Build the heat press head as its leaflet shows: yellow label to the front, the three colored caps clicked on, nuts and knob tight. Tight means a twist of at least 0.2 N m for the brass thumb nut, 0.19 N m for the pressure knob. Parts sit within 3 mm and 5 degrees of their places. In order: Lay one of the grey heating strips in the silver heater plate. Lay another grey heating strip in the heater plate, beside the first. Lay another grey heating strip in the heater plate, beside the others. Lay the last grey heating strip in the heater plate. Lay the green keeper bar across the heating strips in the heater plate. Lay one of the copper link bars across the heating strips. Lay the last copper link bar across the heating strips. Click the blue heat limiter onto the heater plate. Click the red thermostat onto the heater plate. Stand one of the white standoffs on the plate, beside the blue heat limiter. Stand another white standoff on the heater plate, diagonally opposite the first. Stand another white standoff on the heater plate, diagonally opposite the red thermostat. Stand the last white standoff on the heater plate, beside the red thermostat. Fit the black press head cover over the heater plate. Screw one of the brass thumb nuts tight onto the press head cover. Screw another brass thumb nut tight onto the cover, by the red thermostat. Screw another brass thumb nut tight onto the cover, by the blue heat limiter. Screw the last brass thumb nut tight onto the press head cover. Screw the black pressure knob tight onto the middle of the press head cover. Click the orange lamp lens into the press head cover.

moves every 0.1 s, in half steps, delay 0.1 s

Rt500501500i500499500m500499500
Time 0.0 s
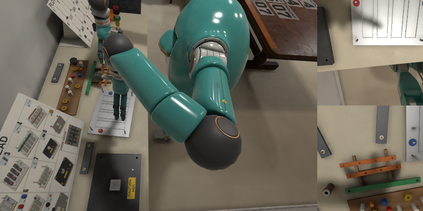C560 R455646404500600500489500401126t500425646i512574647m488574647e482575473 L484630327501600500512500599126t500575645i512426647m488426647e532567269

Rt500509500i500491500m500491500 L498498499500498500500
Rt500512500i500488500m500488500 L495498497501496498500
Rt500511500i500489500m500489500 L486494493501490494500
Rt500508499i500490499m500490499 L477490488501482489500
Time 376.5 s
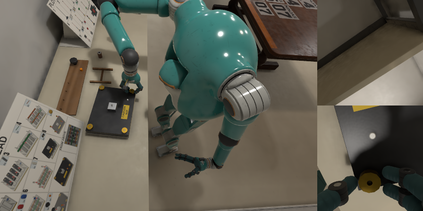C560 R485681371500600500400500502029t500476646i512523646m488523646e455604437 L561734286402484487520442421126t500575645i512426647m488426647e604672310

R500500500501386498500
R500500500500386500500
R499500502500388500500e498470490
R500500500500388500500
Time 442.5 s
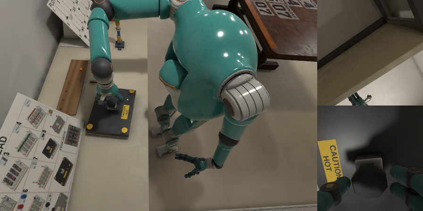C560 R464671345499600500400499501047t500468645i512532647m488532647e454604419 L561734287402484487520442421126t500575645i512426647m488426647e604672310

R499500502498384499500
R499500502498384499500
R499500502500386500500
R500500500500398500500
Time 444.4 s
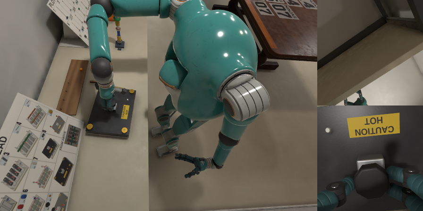C560 R464671345500600500487500401035t500475645i512527646m488526646e454601419 L561734286402484487520442421126t500575645i512426647m488426647e604672310

R500498500500572500500
R500500500500600500500t500514496i500488497m500489497
R500500500500614500500t500512496i500489497m500490497
R500500500500616500500t500511497i500491498m500492498
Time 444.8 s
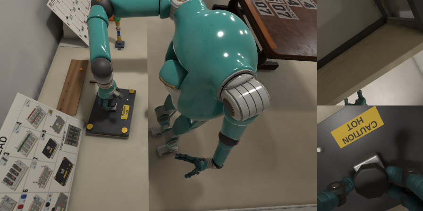C560 R464671345500600500443500418034t500474645i512526647m488526646e454602419 L561734286402484487520442421126t500575645i512426647m488426647e604672310

R498500499500616500500t500510497i500492498m500493498
R498500499502616501500t500509497
R498500499502616501500i500493498
R498500499500618500500m500494499
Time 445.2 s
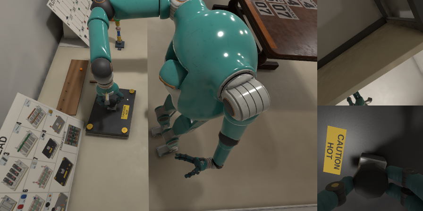C560 R464671345500600500400500501035t500473645i512526646m488525646e454605419 L561734287402484487520442421126t500575645i512426647m488426647e604672310

R498500499499618502500t500511497i500493498
R498500499501616503500t500512497i500492498m500493499
R496500498502616501500t500513496m500493498
R496500500500618500500
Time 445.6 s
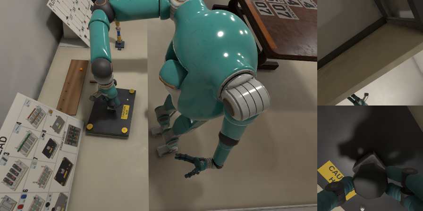C560 R464671344500600500436500577035t500473645i512526646m488525647e455608419 L561734287402484487520442421126t500575645i512426647m488426647e604672310

R496498500499616502500t500511497
R495500502501616503500
R495500502502616501500
R495498502500616500500
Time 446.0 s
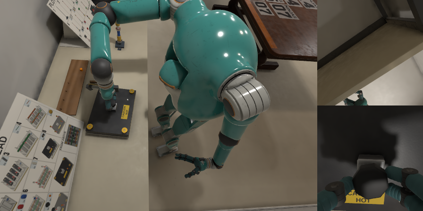C560 R464671344500600500518500598035t500473645i512526646m488525646e455611419 L561734286402484487520442421126t500575645i512426647m488426647e604672310

R496500503500618500500
R495500504502618501500
R495498504502618501500
R497498505502616501500
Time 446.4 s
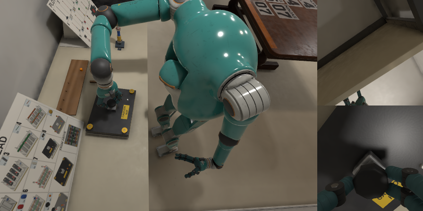C560 R464671344500600500587500550035t500474645i512526646m488525646e456615419 L561734286402484487520442421126t500575645i512426647m488426647e604672310

R497500505502616501500
R498500504502616501500
R500498504502616501500
R500498504500614500500
